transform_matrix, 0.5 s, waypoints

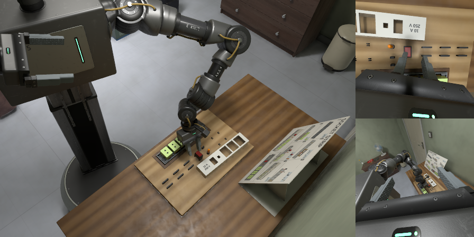R 310 23 692, 7 95 -29, 99 -10 -8, 110. L 373 386 86, 37 3 -93, 8 -100 0, 36. Camera 862 21 1157, -51 29 -81, 45 89 3
right matrix: 0.106 0.992 0.068 0.310 0.283 -0.096 0.954 0.023 0.953 -0.081 -0.291 0.692; gripper: 0.110
left matrix: 0.925 0.085 0.371 0.373 0.080 -0.996 0.027 0.386 0.372 0.005 -0.928 0.086; gripper: 0.036

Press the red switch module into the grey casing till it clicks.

right matrix: 0.106 0.992 0.068 0.310 0.283 -0.096 0.954 0.023 0.953 -0.082 -0.291 0.692
left matrix: 0.892 0.277 0.358 0.384 0.259 -0.961 0.100 0.407 0.371 0.003 -0.928 0.078
